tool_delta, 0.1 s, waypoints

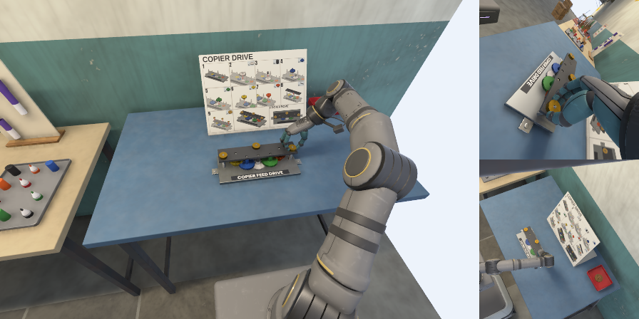R 181 499 533, 0 100 0, -100 0 -2, 21, tips 13 22 104, 20 55 105, 6 55 105. Base. Head -9 47. Camera 573, 0 73 69, 100 0 0

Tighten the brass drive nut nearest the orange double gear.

R500500499500499554485t502520494i499491498m499490496 B500500500 E499499
